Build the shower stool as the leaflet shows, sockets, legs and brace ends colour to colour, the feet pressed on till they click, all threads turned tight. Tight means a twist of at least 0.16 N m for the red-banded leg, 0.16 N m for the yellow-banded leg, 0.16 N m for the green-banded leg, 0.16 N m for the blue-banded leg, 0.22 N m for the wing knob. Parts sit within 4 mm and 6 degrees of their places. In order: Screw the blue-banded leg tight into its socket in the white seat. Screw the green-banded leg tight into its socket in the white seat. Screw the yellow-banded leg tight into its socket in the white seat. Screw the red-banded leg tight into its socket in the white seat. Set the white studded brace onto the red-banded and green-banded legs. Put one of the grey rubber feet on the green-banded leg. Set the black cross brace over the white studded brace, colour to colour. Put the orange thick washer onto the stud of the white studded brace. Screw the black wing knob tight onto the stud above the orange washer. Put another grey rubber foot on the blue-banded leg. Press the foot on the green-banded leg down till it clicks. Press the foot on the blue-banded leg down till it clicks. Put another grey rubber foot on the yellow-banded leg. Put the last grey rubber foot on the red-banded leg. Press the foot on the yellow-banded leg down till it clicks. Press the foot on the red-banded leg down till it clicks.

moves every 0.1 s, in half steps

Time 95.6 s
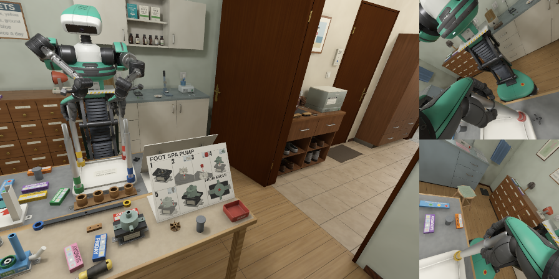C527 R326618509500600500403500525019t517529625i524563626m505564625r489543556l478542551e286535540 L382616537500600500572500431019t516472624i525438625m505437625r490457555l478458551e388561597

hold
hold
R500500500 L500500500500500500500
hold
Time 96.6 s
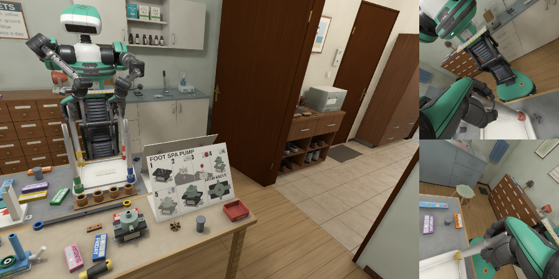C527 R326618508500600499404500528024t515527625i524565626m505566625r489543556l478542551e287534540 L382616537500600500571500430024t516474624i525435625m505435625r490457555l478458551e388561597

Rt500498500i499502500m500502500 Lt500502500i500498500m500498500
Rt500495500i499507500m500506500r500499501l500499501 Lt500505500i500493500m500494500r500501502l500501501
Rt500492500i500510499m501510500r500498504l500500503 Lt500508500i500491500m500491500l501503503
Ri501507499m501507500r500499503l500499504 Lt499505500i499493500m501493500r500502506l501503504
Rm501502500r500499506l501497504 Lr500501504l500500504
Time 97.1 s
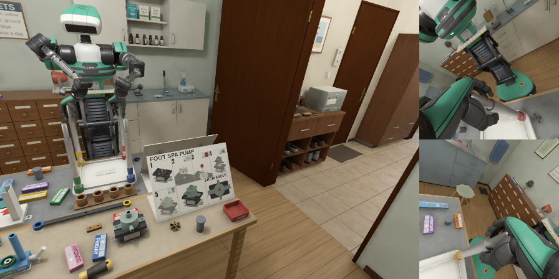C527 R326618508500600499404500528038t515521625i523573626m506574625r490541559l478541553e287534540 L382616537500600500571500430037t516480624i525428625m505428625r490459558l478460553e388561597

Rl501498504 Ll500500503
Rr500499505l501499504 Lr500499504
R500500500500498500500r500500502l501500502 L500500500500496500500l501500502
R500500500500482500500r500500502l500500502 L500500500500480500500
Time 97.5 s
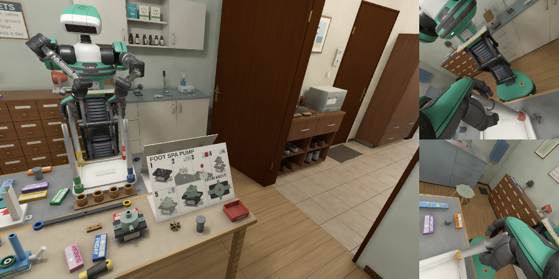C527 R326618508500600499404500527041t515519625i524575625m506575625r490540565l479539559e287534540 L382616537500600500572500430040t515481624i524426625m506426625r490459564l478460557e388561597

R499498503500466500500t500501500l500500501e484496491 L500500500500462500500r500500502l500500502
R501498504500456500500e473500485 L501498502500450500500
R501498504500452500500e470504481 L501498502500444500500r500501501l500500501
R501498502500436500500e461504478 L500498500500428500500l501500501
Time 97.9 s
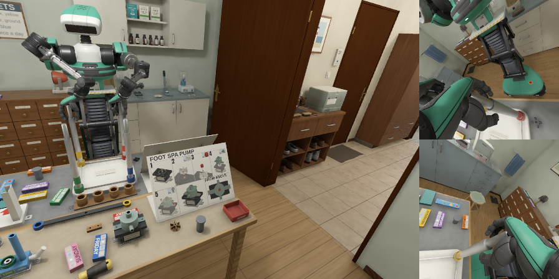C527 R326618509500600500400500504040t515519625i524575625m506575625r490540566l478539560e282534538 L382617537501600500588499452040t515481624i524426625m506426625r490459566l478460559e395563604

R500500500500420500500e454498478 L500500500498410501500
R500500500500412500500 L500500500498400501500l501501501
R501498502500410500500 L501500502499398503500e560504597
R501498502500410500500e445482486 L501496502498396501500
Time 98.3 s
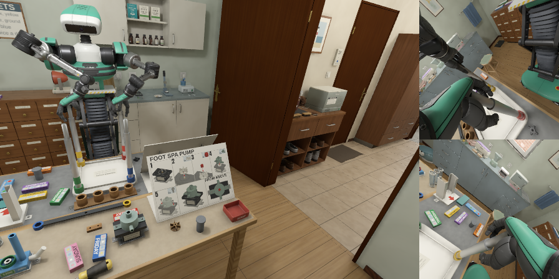C527 R327618509500600500418500443040t515520625i524575625m506575625r490540566l478539560e273531535 L382617537501600500598499522040t515481624i524426625m506426625r490460566l479461560e408564620

R498498501500412500500 L499498503498396501500
R497500499500414500500e429494485 L497500499498400501500
R499500498499414498500e425502485 L497500499498402501500
R500500500499416498500 L499498498500404500500
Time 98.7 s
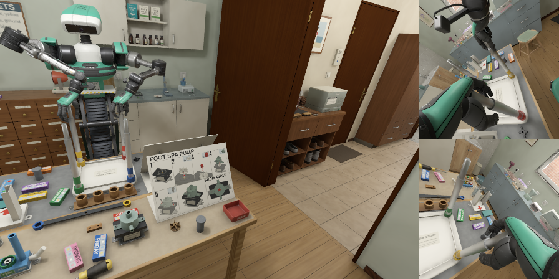C527 R327618509500600501468501405040t515520625i524575625m506575625r490540566l478539560e259530532 L382617537500600500559499581040t515481624i524426625m506426625r490460566l479461560e415561636

R500498500500420500500e417518488 L498498501498408501500
R498500501500422500500 L498500501498410501500e503498512
R497500499500420500500e413530496 L500500500500408500500
R499500498499418498500 L499498498500404500500
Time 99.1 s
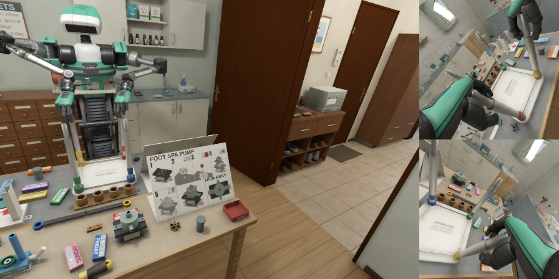C527 R327617509500600500525500403040t515520625i524575625m506575625r490540566l478539560e243533530 L382617537500600500498500600040t515481624i524426625m506426625r490460566l479461560e416559639

R499500498499414498500e422528507 L501498497500400500500
R499502498500412500500e429528509 L501500497500398500500
R497502499503412501500 L502500499502398499500
R498500497502418499500 L502500499502402499500
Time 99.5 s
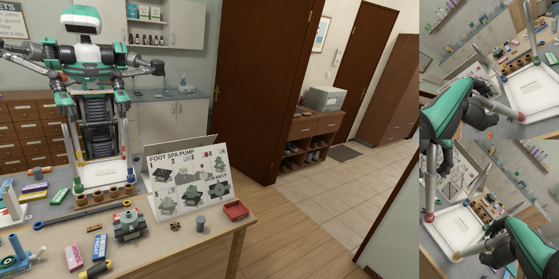C527 R327618509499600500571500430040t515520625i524575625m506575625r490540566l478539560e229538532 L382617537499600499441500581040t515481624i524426625m506426625r490460566l479461560e412562628

R499498496502426499500 L500500500502410499500e461512428
R501498497500432500500 L500500500503418501500
R502498499499432498500e491538497 L501500502503420501500
R500500500499430498500e493568493 L499504503503420501500e456504438
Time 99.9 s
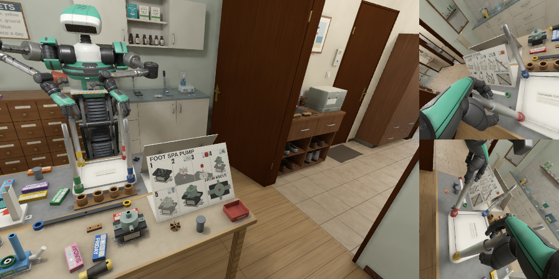C527 R327617509500600500598500481040t515520625i524575625m506575625r490540566l478539560e226541532 L382616537499600499403500525040t515481624i524426625m506426625r490460566l479461560e404565615

R499502498500426500500 L498502501503416501500e456478438
R499500498500418500500 L498500501503410501500e452458436
R500498500502420499500 L500498500502412499500e453452445
R501500502502448499500 L501498502502442499500
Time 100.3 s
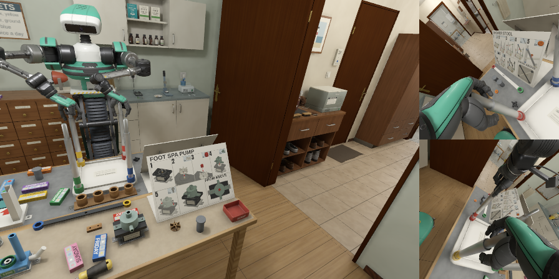C527 R326617509500600500594500534040t515520625i524575625m506575625r490540566l478539560e231551530 L382617537500600500407500464040t515481624i524426625m506426625r490460566l479461560e395559603

Le486484483
hold
L501498502
hold
